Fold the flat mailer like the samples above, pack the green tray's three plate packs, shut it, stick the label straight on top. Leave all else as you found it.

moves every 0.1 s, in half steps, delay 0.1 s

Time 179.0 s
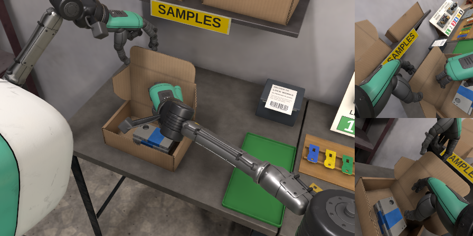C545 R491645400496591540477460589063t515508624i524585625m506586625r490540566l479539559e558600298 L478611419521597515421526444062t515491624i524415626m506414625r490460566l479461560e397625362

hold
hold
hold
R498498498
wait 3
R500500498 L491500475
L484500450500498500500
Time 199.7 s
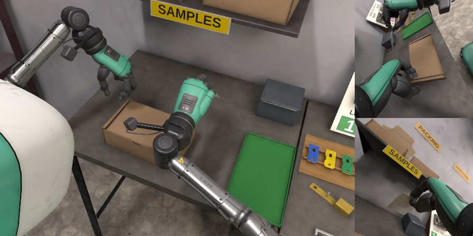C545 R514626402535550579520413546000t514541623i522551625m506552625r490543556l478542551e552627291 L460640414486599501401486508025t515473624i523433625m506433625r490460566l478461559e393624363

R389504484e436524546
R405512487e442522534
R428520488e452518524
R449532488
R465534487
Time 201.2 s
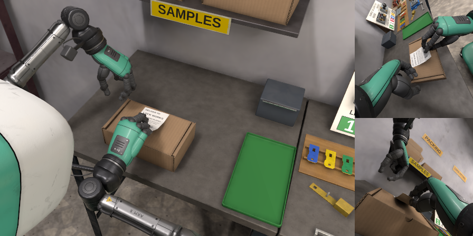C545 R480648389536550579520413545000t514541624i525550625m505552625r490543556l478542551e532641296 L460640414486599501401486508025t515473624i523433625m506433625r490460566l478461559e393625363

hold
hold
R498498500500504500500 L539510490500502498500
R496498503500508500500 L577520478500504498500
L600526471499504496500
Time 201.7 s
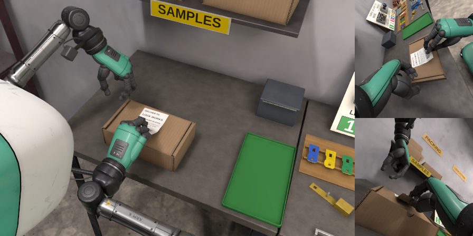C545 R479650388536550579521413545000t514541624i525550625m505552625r490543556l478542551e532641296 L462641413487599501401487508025t515473624i523433625m506433625r490460566l478461559e395625363

L599526474501504496500
R498500500 L591530475501504496500
L577534478
L548540484499502496500
L521540494
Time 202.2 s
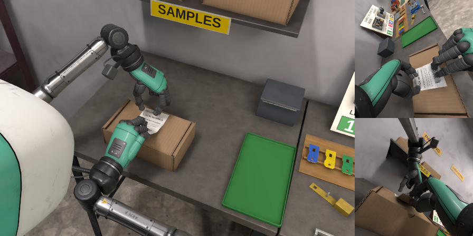C545 R479650388538550578522413545000t514541624i525550625m505552625r490543556l478542551e530642297 L486649407489599501401489512025t515473624i523433625m506433625r490460566l478461559e409626361

L504530499
L496526501i501497501
L492524502499498494500i501495502m500496502
L490524502497498486500i501494503m500495503
L490524502496500482500i502492503m500494503
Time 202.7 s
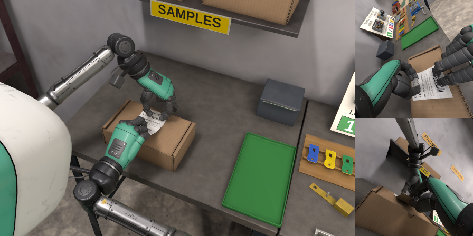C545 R479650388539550578522413545000t514540624i525550625m505551625r490543556l478542551e530642297 L489652406493600501401493512021t515473624i523438623m506437623r490460566l478461559e410628360

L492524502495500485500i502491503m500494503
Rt503517493 L496524501496500491500t500501501m500494503
Lt500502501i501494501
Li500498500
Lt500502501i499503499
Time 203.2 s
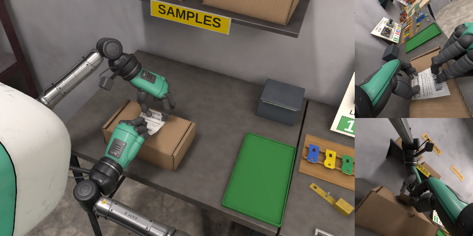C545 R479650388539550578522413545000t514540624i525550625m505551625r490543556l478542551e530642297 L489651406506600500401506512026t515472624i525429627m506433626r490460566l478461559e406632358

Li499505499
R500498502t502509497i498495498m500496498 L498516500m501497501
R501494504t499500500i500499500m500499500 L498498500t500503502
R501492506t500499500i500501500m500501500 L494484491
R503490505t500498500i500502500m500502500 L487476474
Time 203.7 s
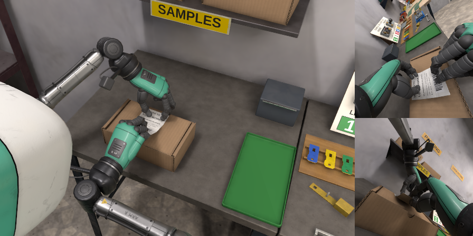C545 R479649388538550578522413545000t514540624i525551626m505552625r490543556l478542551e530642297 L489651406505600499401505512025t515472624i524433626m507432626r490460566l478461559e406632359

R503492504t500498500i500503500m500503500 L480482461t501500500m500502499
R500494500t500497500i500503500m500503500 L480496461500500498500t500498499
Rt500491500i500510500m500508500r500500503l500499503 L486514472m499503499
Rt501490500r500499504 L493530487t500499499
Rt501491500i499507500m501506500r500498507l501498506 L497530496
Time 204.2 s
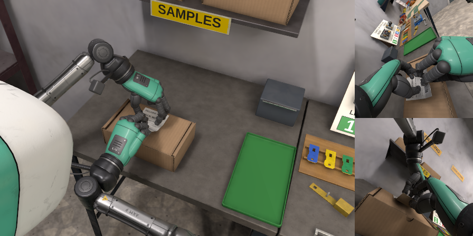C545 R479648389539550578522413545006t514535624i525555626m505556625r490543556l478542551e530641297 L485649399506600499401506512026t515473625i524433626m507432626r490460566l478461559e400636356

Rl500499504 L500522498
R497498496r500500504l500500503 L502518498501500506500
R497496495t501503499r500500502l500500502 L502516500501500514500
Rt501505499r500500502 L504514499502502520500
R497494495t501506499 L502514500500500522500
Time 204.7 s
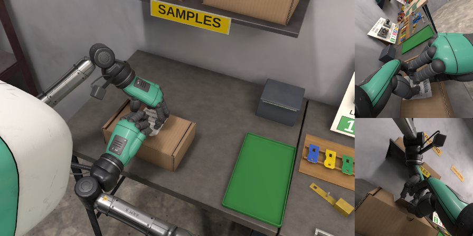C545 R480648389539550578522413545024t515523625i524562626m506562625r490541564l478540557e530641297 L485652398502600500401502512025t514473624i524433626m506434625r490460566l478461559e401636356

Rt500507499r500500502l501500501 L500514500502500520500
R495494495t500508499 Lm501498501
R495494495t500508499 Li500498500m501497501
R495494495t499508499l500499501
R495494495t500508498r500499500 Li500497501
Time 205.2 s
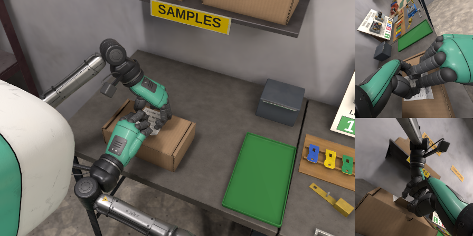C545 R480648388539550578522413545021t516526625i524562626m506562625r490541566l479540559e530641297 L486652398492600502401492512024t515473624i524435625m506435625r490460566l478461559e404633358

R495494495t500508498 Lm500496501
R495492495t500508498 Lm500496502
R495492495t500508498 L494516501
R495492495
R497496495t500501500 Li500497501
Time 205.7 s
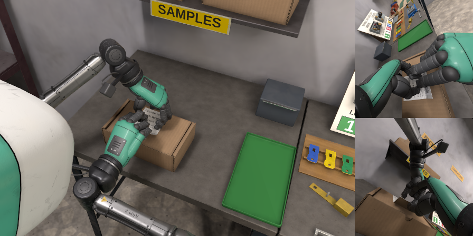C545 R479647388538550578522413545016t515531624i524562626m506562625r490540566l479539560e530641297 L485652398492600502401492512025t515473624i523434625m506434625r490460566l478461559e404633358

R500498498 Lm501497502
R500498500t500497501
hold
hold
Li501498501
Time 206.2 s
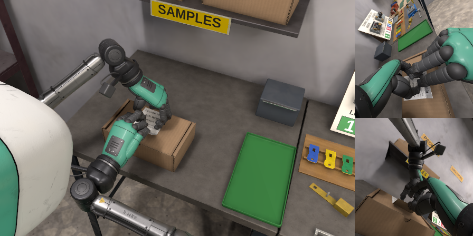C545 R478646386538550578522413545015t515532624i524562626m506562625r490540566l479539560e530642297 L485651398492600502401492512025t515473624i523433625m506433625r490460566l478461559e404633358

hold
Lm500496502
hold
hold
R500502502
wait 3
R494498481500498500500e507498496 Li501497501
R490494459500494500500e518498488 L496514501
R499492447500486500500 L496498501
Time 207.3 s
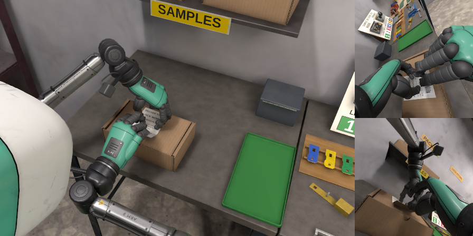C545 R478646385538550578522413545015t515532624i524562626m506562625r490540566l479539560e530642297 L485651398492600502401492512025t515473624i524433625m507433625r490460566l478461559e404633358

R516492450500480500500 L495480497
R545492458500474500500 L492474479i500499500
R565492468500468500500 L484478460500498500500i499502499m500502499
R576494474500468500500e609436423 L480496451
R575494477500470500500e594430422 L481512457498498500500m500503498
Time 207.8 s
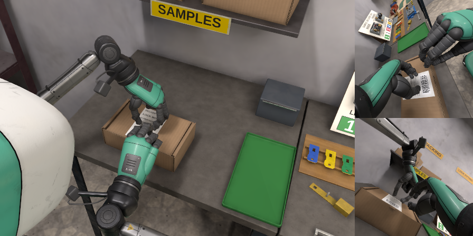C545 R486644373520550584512413549015t515532624i524562626m506562625r490540566l479539560e548637285 L483648393491600501401491511027t515473624i524432626m506431626r490460566l478461559e402633358

R572492481500474500500e578430421 L489526476i500501500m500502499
R567494486500476500500e560438425 L496534493
R543496491500486500500 L500526500
L500516500500500500500
R500500502500498500500 L496514501499500494500
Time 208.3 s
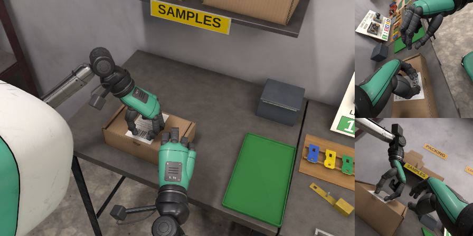C545 R500643370505550587503413550015t515532624i524562626m506562625r490540566l479539560e566621267 L481652389491600501401491511024t515473624i523435625m506434625r490460566l478461559e398637355

R499500504 L494514501497500486500m500498501
L492514502496500480500i501497501
L494512501496500480500
L496512501498500488500i501497501m500497502
Lm500499501
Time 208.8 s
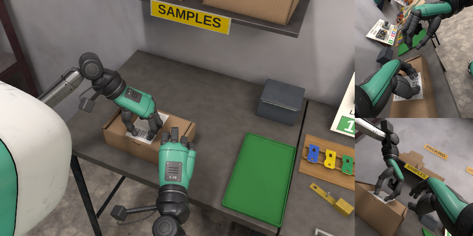C545 R500642370504550587502413550015t515532624i524562626m506562625r490540566l479539560e566621267 L481652389505600500401505510025t515473624i524433626m506433625r490460566l478461559e393640352

Li500501500m500501500
Lm500501499
Lt500501501
R512496500498498500500t500494500i500506500m500506500 L500498500t500508501i499495500m500494500
R532486498496494501500t500488500i500511500m500512500 L500470502t500515501i499489500m500489500
R548476494496490499500t500483500i500516500m500516500 L486446509500498500500t501524500i500484500m500484500
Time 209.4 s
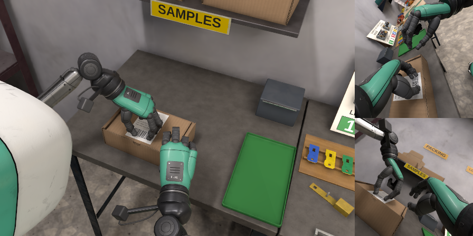C545 R501642370503551586502414551021t515529624i524565626m506565625r490540566l479539560e566621266 L480652388505600499401505511030t515475624i524431626m506430625r490460566l478461559e393641351

R553472491496490499500t500482500i500517500m500517500 L459434521500492500500t500514500i500487500m500488500
R553472489496488499500 L429444533500488502500t500506500
R551474492494488501500 L409456543499486504500t500499500m500497500
R552474494494488501500 L399464547499486504500
R552474494496490501500 L400466549499484504500
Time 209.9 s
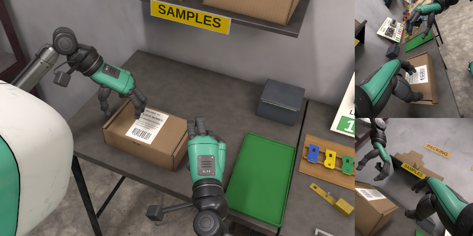C545 R514636368495554584497416554059t515510624i524584626m506584625r490540566l479539560e572609253 L466638395504600500400504502061t515492625i524416626m506416625r490460566l478461559e387636354

R544478493496492499500 L400466549501484506500
L399466547499484506500
L420474537499488504500
L457486521
R500500502 L489496506500498502500
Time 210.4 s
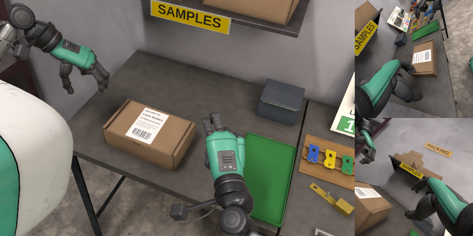C545 R521632367491556582494417556060t515509624i524584626m506584625r490540566l479539560e572603245 L442631406500600499401500490061t515491625i524416626m506415625r490460566l478461559e375630355

L502500500
hold
hold
hold
R498498500
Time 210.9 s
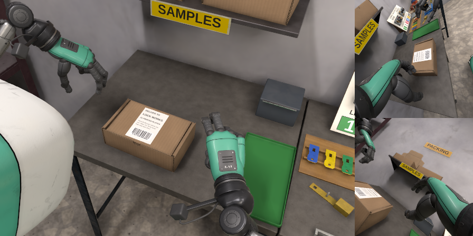C545 R521632367491556582494417556060t515509624i524584626m506584625r490540566l479539560e572603245 L442631406500600500401500489061t515491625i524416626m506415625r490460566l478461559e374629355

R498498498
hold
hold
hold
hold
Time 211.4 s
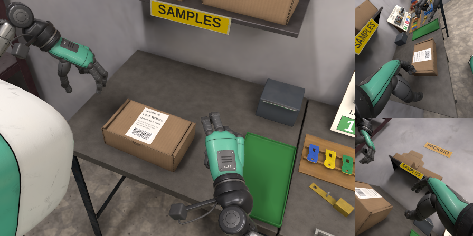C545 R521632367491556582494417556060t515509624i524584626m506584625r490540566l479539560e572603245 L442631406500600500401500489061t515491625i524416626m506415625r490460566l478461559e374629355

hold
hold
hold
hold
hold
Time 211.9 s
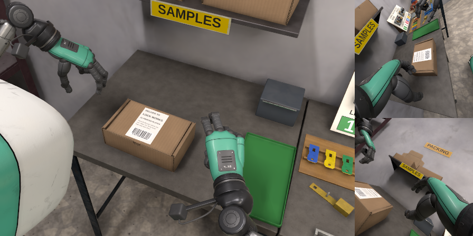C545 R521632367491556582494417556060t515509624i524584626m506584625r490540566l479539560e572603245 L442631406500600500401500489061t515491625i524416626m506415625r490460566l478461559e374629355

done
